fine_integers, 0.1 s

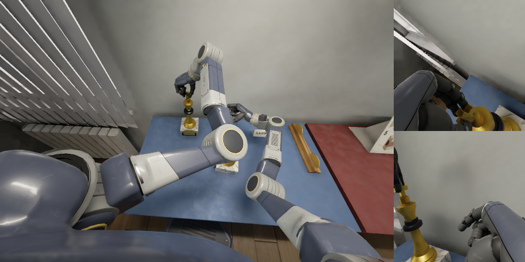R 611 4 959, -17 85 -50, 84 39 38, 39, tips 15 9 124, 15 84 125, 7 43 74, -10 40 66, -21 39 60. L 599 207 1063, 0 0 -100, -23 -97 0, 14, tips 15 -31 125, 23 -61 125, 6 -58 125, -9 -40 65, -21 -39 60. Base. Head 16 53. Camera 107 19 1475, 57 16 -81, 27 -96 0
61144,436,95882,-10153,-20489,-10499,3943,1497,936,12448,1541,8424,12544,657,4335,7430,-997,4049,6582,-2114,3895,5951,59929,20663,106346,-31185,3677,-12,1408,1544,-3087,12459,2347,-6139,12537,585,-5850,12510,-946,-4034,6532,-2132,-3902,5956,0,0,0,2707,9337

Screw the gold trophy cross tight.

61098,475,95908,-10153,-20490,-10496,3920,1508,908,12449,1542,8440,12544,658,4335,7440,-1000,4046,6582,-2079,3901,5893,60008,20775,106252,-30059,9251,-40,0,1697,-5283,11715,2198,-4932,12142,586,-5153,12110,-997,-4035,6388,-2132,-3902,5756,9,-5,0,2705,9331
